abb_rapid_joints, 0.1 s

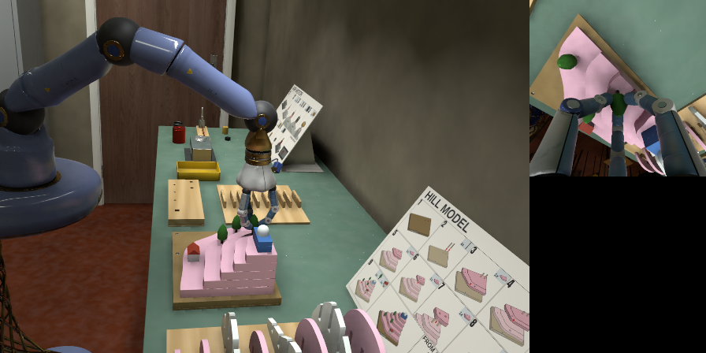R joints 31 50 22 74 -22 59 70, 602 -188 121, 1 -4 -100, 26 -97 4, 19, tips 0 -17 146, 16 10 146, -16 9 146. Torso joints 598. Base. Camera 389 -1132 617, 22 90 -36, 98 -20 9
MoveAbsJ [31.3,50.1,22.1,74.2,-22.0,58.5,70.0], vmax, fine, tool0;
g_MoveTo 19.5;
Set_thumb [0.0,-16.7,146.1];
Set_index [15.7,9.6,145.9];
Set_middle [-15.7,9.0,146.0];
Set_torso [597.5];
Set_base [0.0,0.0,0.0];

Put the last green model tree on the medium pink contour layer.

MoveAbsJ [31.2,50.4,22.0,74.4,-22.1,57.9,70.0], vmax, fine, tool0;
g_MoveTo 4.6;
Set_thumb [0.0,-6.7,141.6];
Set_index [3.0,3.0,139.8];
Set_middle [-3.5,1.2,139.1];
